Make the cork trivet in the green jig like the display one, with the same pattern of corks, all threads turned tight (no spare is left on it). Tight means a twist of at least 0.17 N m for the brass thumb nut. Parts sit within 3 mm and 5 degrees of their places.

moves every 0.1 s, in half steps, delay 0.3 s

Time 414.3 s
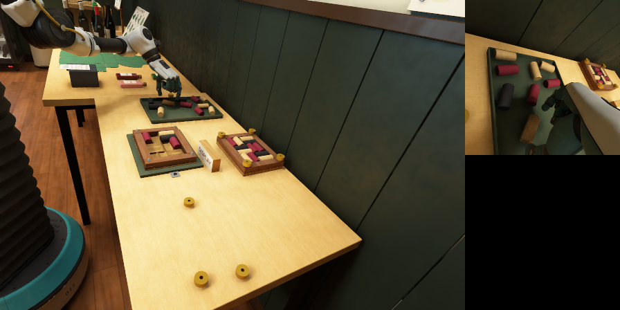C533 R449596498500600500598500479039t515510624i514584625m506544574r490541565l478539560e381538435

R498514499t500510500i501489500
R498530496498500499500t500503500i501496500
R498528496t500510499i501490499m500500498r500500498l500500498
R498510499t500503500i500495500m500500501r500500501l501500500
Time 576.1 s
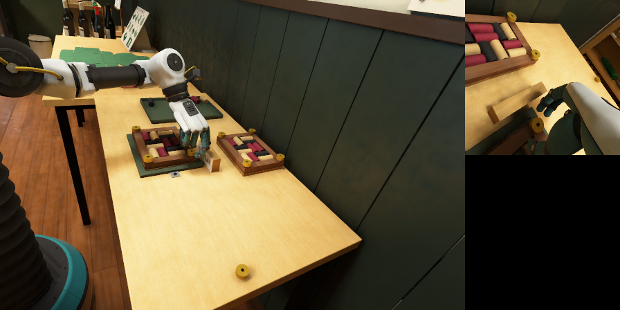C533 R485595401493600505582509443044t515517625i524576625m506576625r490540566l479539559e405542361

R495504506500498500500
R485504542
R476502572
R468498541
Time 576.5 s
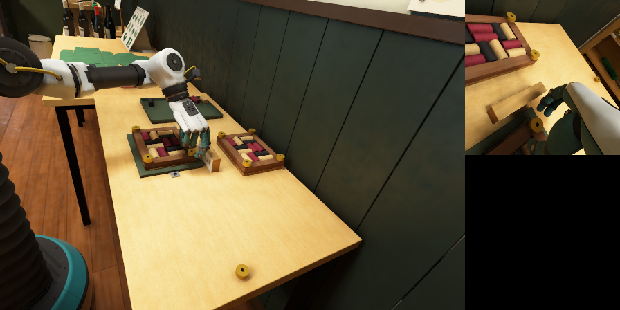C533 R485595401493600505582509443044t515517625i524576625m506576625r490540566l479539559e405542361

R462500483m500492499
R451500440m499489499
R447500429m495486498
R486500433m490481497
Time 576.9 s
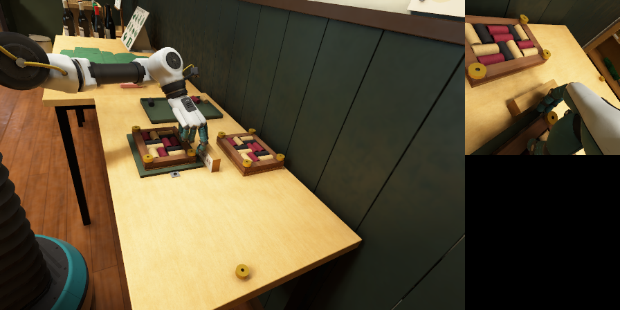C533 R482596409494600505583508444049t515517625i524576625m509586626r490540566l479539559e402542366

R531502448i498501500m490471496
R543502468i493504501m497471495
R530502483i495513502m499477494
R512504492i496521503m500481494
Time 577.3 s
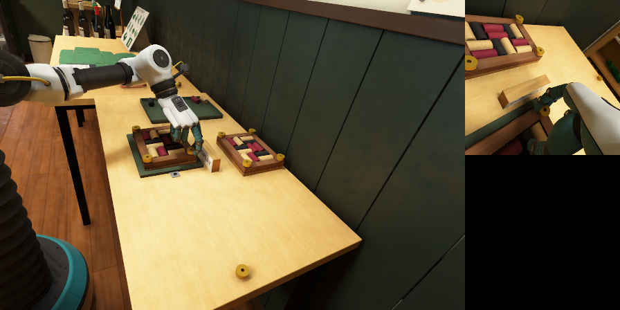C533 R480594404494600508585509448047t515517624i529569625m506588626r490540566l479539559e402544357

Ri497526503m502483494
Rt501500500i498531504
Rt502501500i498536504m503484495
Ri498539503
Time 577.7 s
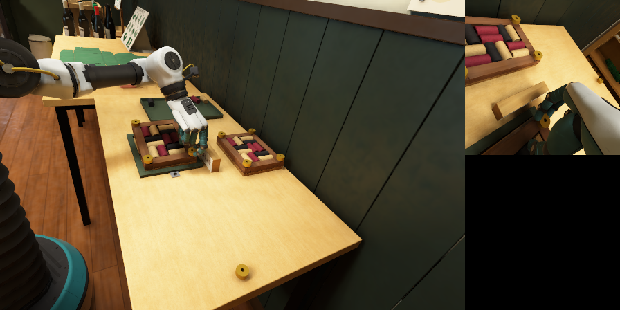C533 R485594402493600507583510446035t514517624i523557622m502577625r490540566l479539559e405542360

Ri499532501
Ri503494500m501505502
Ri504483501m501512504
Ri503483500m501514504
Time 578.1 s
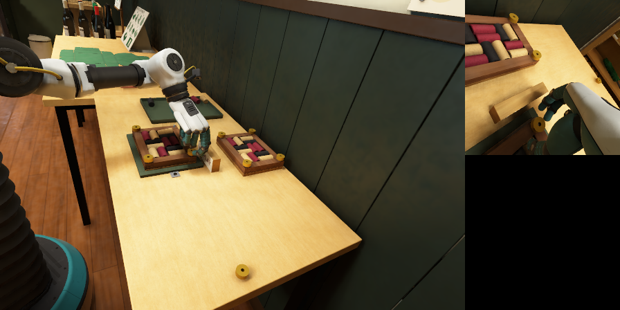C533 R485595401493600505583509444044t515517624i521588626m505563621r490540566l479539559e405542360

Rt499500500
hold
R498492499
R498480496
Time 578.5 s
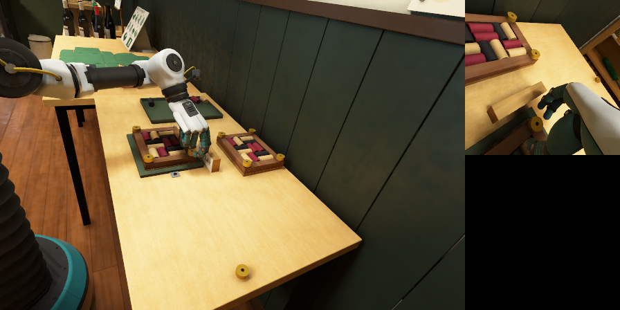C533 R485595401493600505582509444043t516518624i524578625m506574625r490540566l479539559e405542361

R501470490
R508472472498496499500
R518478450498492499500
R533486418500488497500
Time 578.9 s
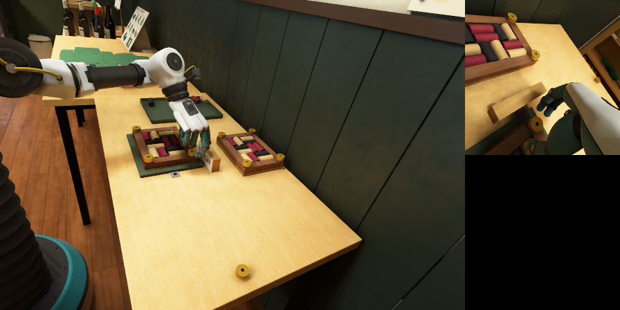C533 R485594401493600505582509444044t515518624i524577625m506576625r490540566l479539559e405542360

R542492391500486497500
R546496380498484496500
R548494378497484497500
R546494380498484496500
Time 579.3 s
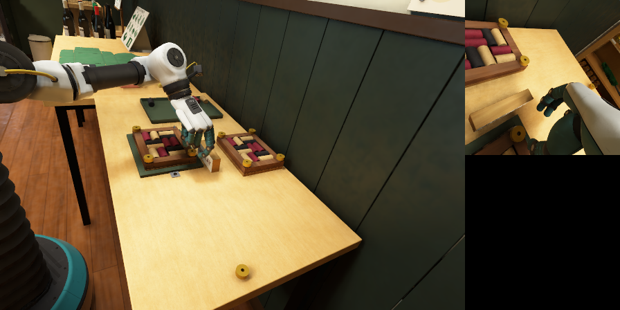C533 R490590389494600504586507449044t515518624i524577625m506576625r490540566l479539559e410541345

R546494380498484496500
R545496381498482496500
R548494381498482496500
R546494380498484496500
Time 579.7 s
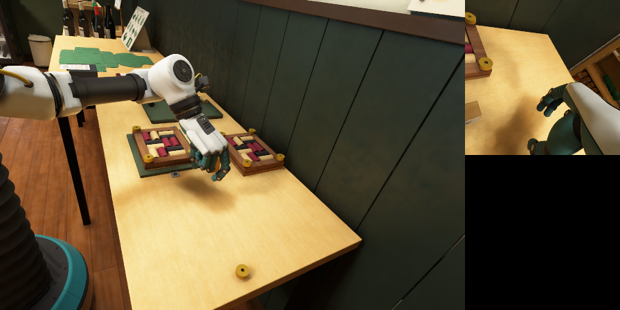C533 R500590365495600502591505459044t515518624i524577625m506576625r490540566l479539559e416532320

R548494378498484496500
R547496382498484496500
R544498388498484496500
R535508409500488497500
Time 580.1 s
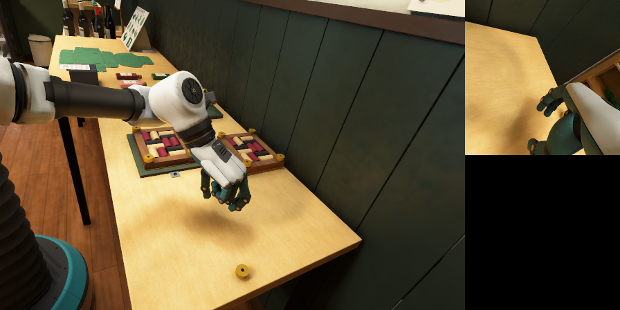C533 R510590341498600501595502470044t515518624i524577625m506576625r490540566l479539559e422516303

R524520437500492497500
R511540468
R502546488498498499500
R496530502
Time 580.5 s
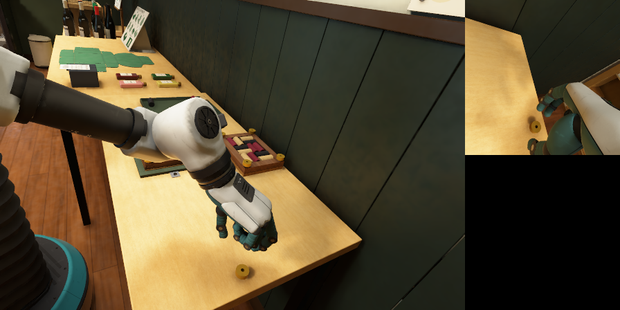C533 R518591322499600500598501478044t515518624i524577625m506576625r490540566l479539559e424509299

hold
R497498503
hold
hold
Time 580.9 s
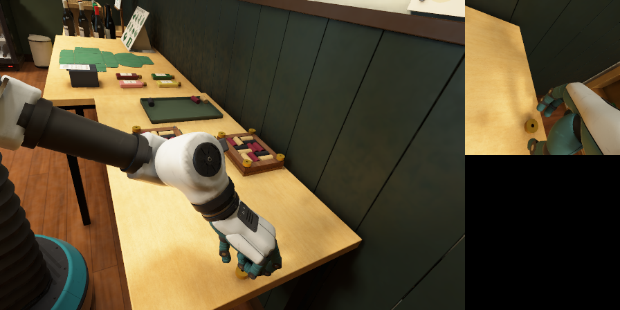C533 R520599317500600500598500480044t515518624i524577625m506576625r490540566l479539559e422517305

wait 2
R496494502
hold
R497492503
R497494503
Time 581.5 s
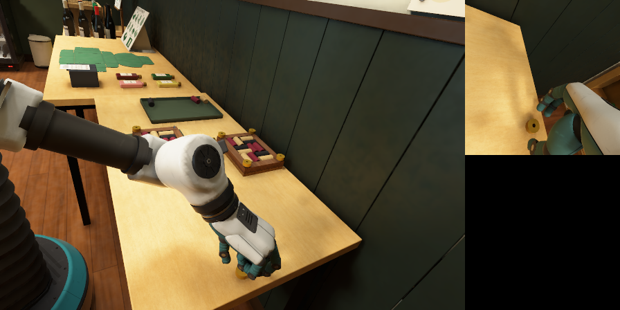C533 R520599317500600500598500480044t515518624i524577625m506576625r490540566l479539559e422518305

hold
hold
R500512500t500505500i500495500m500496500
R503528500
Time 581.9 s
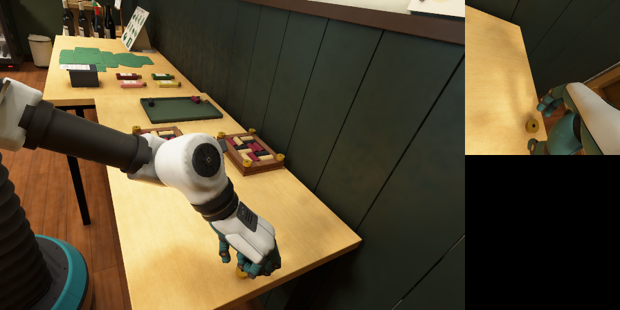C533 R519599317500600500598500480044t515518624i524577625m506576625r490540566l479539559e422518305

R500530500t500505500i500495500m500496500
R497518503t500504500i500496500m500496500
R496506502t500504500i500496500m500496500
Rt500504500i500496500m500496500
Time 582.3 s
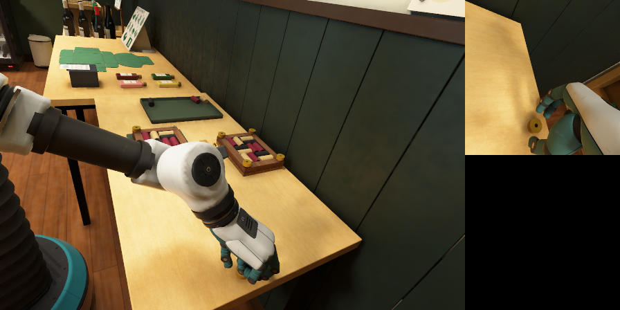C533 R520603317500600500598500480036t515522624i524573625m506573625r490540566l479539559e422520308

Rt500505500i500496500m500496500
Rt500505500i500496500m500496500
Rt500505500i500496500m500496500
Rt500505500i500496500m500496500
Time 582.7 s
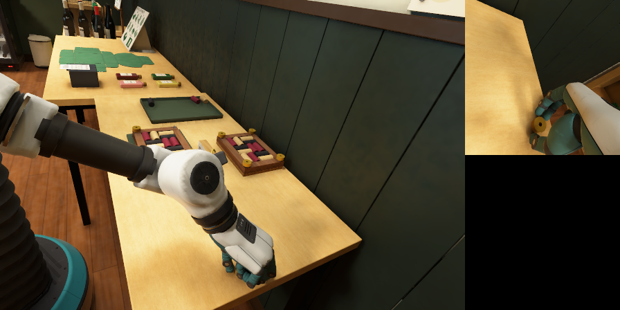C533 R520605317500600500598500480026t515527625i524567625m506567625r490540566l479539559e422523312

Rt500501500i499500500m500500501
R496490502t501505498i499499499m500499499
R497470500t501509497i499497499m500497498r500500497l500500498
R499444502501498498500t501512496i499494498m500494497
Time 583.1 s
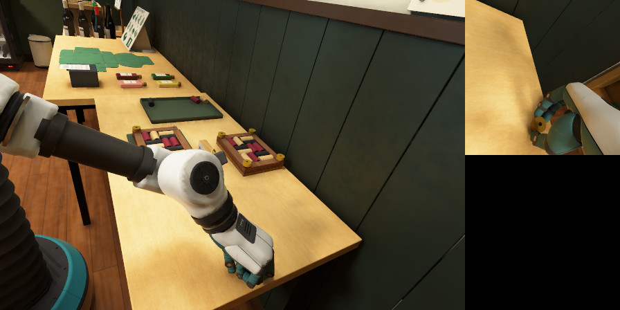C533 R520605317500600500598500480020t515530625i524564625m506564625r490540566l479539559e422523312

R495424509501492498500t501510497r500500497l501500497
R485424524500484500500r500500497
R468446560499460502500r500500497l501501498
R453472596499436502500r500500497l500500498
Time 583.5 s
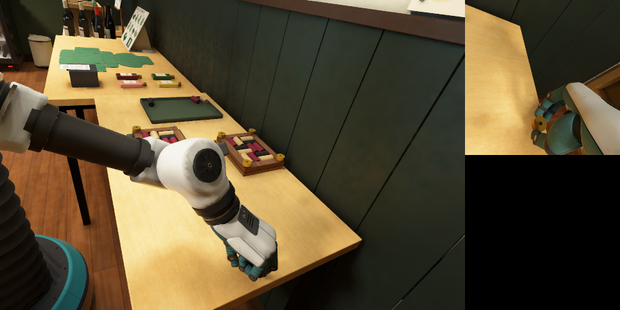C533 R520598317501600500598499481018t515532624i524565625m506565625r490540563l479539558e422519307

R445490613502422501500r500500497l500500498
R447494612502422501500
R452496601500430500500r500501497l500501498
R457496589500438500500
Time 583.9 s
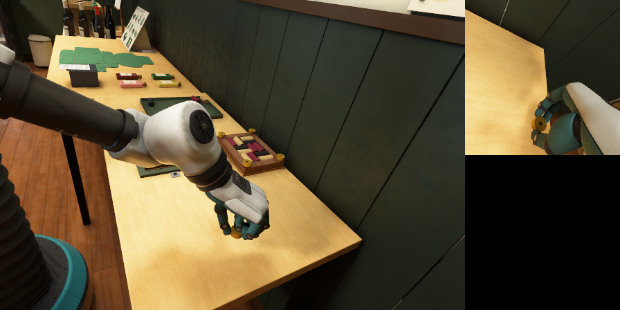C533 R514590330500600499599500512018t515531624i523564625m506564625r490540560l479540555e424505296

R460496579500444500500
R464496574502448501500r499501499l500501498
R465496573500450500500
R464494574500450500500
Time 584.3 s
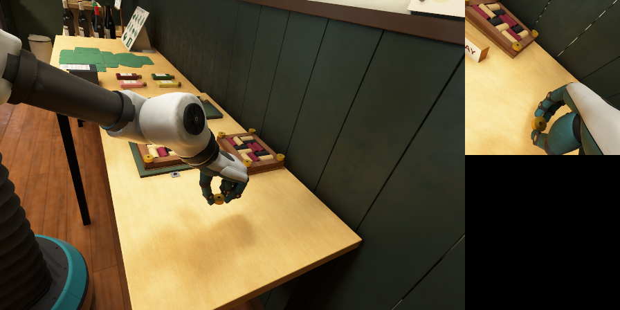C533 R505590349500600499583500556018t515531624i523564625m506564625r490541557l479540553e425504296

R463494576500448500500r500502499
R460496582500444500500
R457496589500436500500
R453496596500432500500
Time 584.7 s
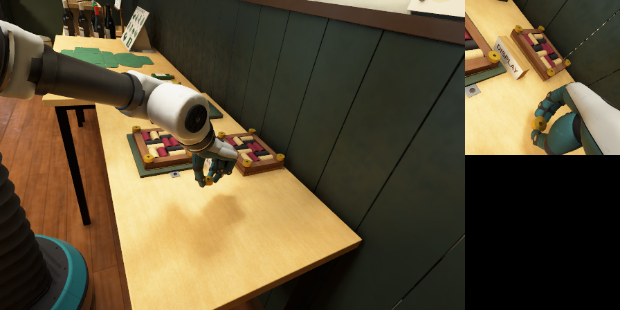C533 R498590365500600500556500583018t515531624i523564625m506564625r490542556l478541551e425509301

R450496607500424500500
R446496611500422500500
R452496601500430500500
R462496580500444500500
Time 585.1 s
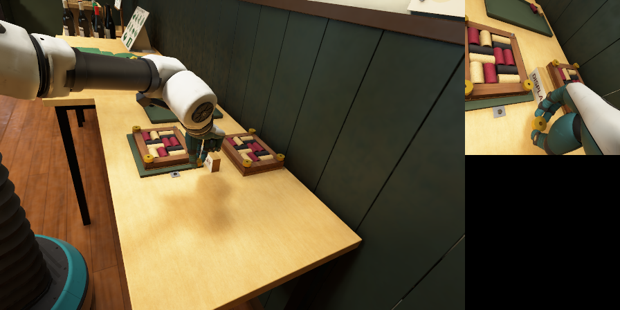C533 R489590384500600500514500599018t515531624i523564625m506564625r490543556l478541551e425520314

R477496546500466500500
R489496517
hold
hold
